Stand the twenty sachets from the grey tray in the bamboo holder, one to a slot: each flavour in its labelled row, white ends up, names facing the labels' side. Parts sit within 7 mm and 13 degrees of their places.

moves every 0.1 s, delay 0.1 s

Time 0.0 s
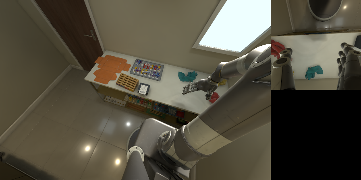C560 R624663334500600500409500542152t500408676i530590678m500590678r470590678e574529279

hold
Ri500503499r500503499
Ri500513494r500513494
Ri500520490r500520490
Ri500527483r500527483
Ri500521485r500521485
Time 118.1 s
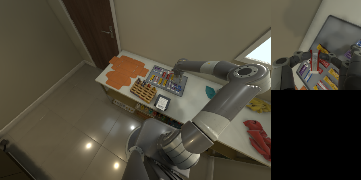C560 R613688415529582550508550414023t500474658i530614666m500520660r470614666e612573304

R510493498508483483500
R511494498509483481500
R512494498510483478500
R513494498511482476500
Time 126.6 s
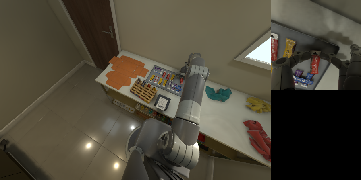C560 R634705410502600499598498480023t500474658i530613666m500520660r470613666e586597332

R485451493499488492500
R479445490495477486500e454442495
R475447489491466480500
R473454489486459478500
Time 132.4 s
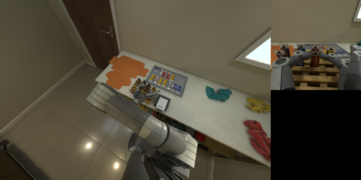C560 R529678362560501580580499440026t500473658i530613666m500522660r470613666e469580289

R523471509490506500500t500497500i500506496m500506500r500505496
R540475523482511501500i500508493m500504500r500508494
R548485530476515505500i500508493r500509493
R547495531474518510500i500506495r500506495
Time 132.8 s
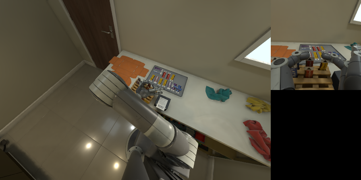C560 R541667367569517570572488432035t500469658i530619662m500528660r470619662e488557295

R541500528485520518500r500504497
R534502524500522524500i500502498
R528502519511524525500t500501500
R525503516516525525500r500501499
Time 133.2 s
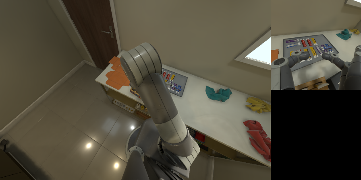C560 R559668378577547543550496414036t500469658i530624658m500528660r470623658e510547303

R523504514518525524500
R523505514518525522500
R523505513517526521500
R522506513517526521500
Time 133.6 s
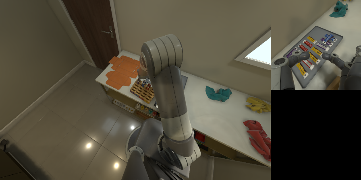C560 R568670384573562530514530405035t500470658i530624657m500528660r470623659e520546307

R522506513517527520500
R522507513516528520500
R522509513515528520500
R522510513514528520500
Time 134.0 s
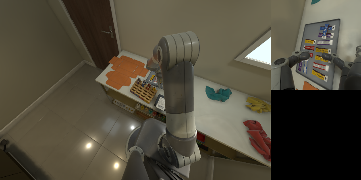C560 R579674390560578518456551426035t500470658i530624657m500528660r470623659e536546312

R522511512513529520500
R522512512512529520500
R522514512510529520500
R522515511509530520500
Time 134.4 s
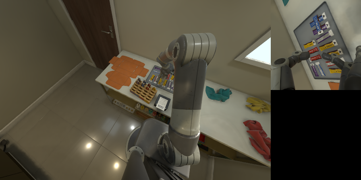C560 R588679396541590512416543466035t500470658i530624657m500528660r470623659e553550316

R521517510507530520500
R520519510505530521500
R520522510503531521500
R520525510501531520500
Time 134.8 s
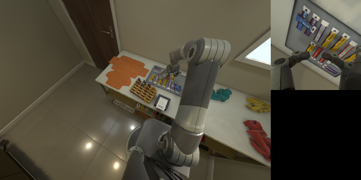C560 R597687401516598507402515515035t500470658i530624657m500528660r470623658e571559320

R518530509499528517500
R516533508498522513500
R510531506499513507500
R506525503
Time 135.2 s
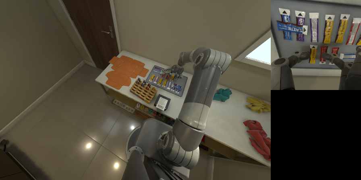C560 R604700404496600503415495552035t500470658i530624657m500528660r470623659e583575325

R502515500500500500500
hold
hold
hold
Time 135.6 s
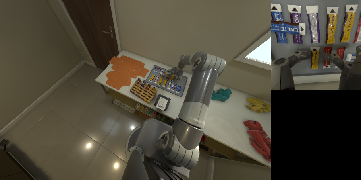C560 R605706405495600503415494553035t500470658i530624657m500528660r470623658e584578327

hold
hold
R500507500
R499514500
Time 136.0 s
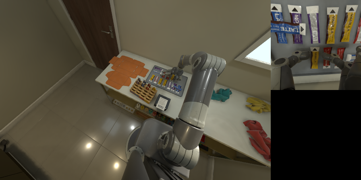C560 R605706405495600504415494553035t500470658i530624657m500528660r470623658e584578327

R499516500500500501500
R500513500
R501507500
hold
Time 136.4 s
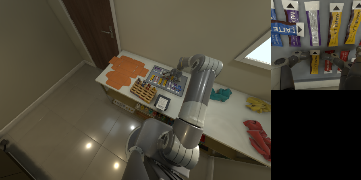C560 R605712405494600503415493553034t500470658i530624657m500527660r470623659e585582328

hold
Rt500504500m500495500
hold
R499502500t500504500m500495500
Rt500504500m500495500
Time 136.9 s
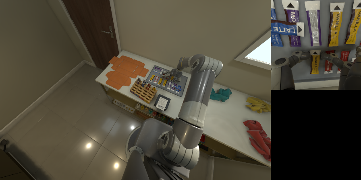C560 R605712405494600504415493553029t500472658i530624657m500524660r470623659e585582328

Rm500495500
Rt500503500m500495500
Rt500500499i500498502m500498499r500500499
Ri500496504r500498501
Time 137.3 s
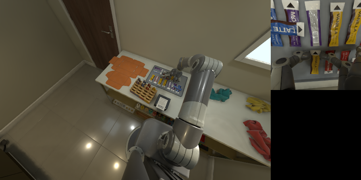C560 R605712405495600503415494553023t500474658i530624657m500520661r470623659e585582328

Ri500495505r500498502
Rt500500501i500493506r500499500
Rt500502501i500496503m500498499
hold
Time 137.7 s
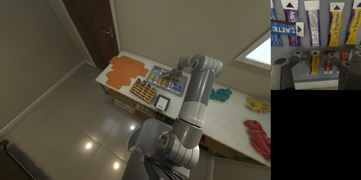C560 R605712405494600504415493553023t500473657i530619662m500520660r470618663e585582328

Ri500498501r500502499
R500499499i500496503
R500494499
R499484499
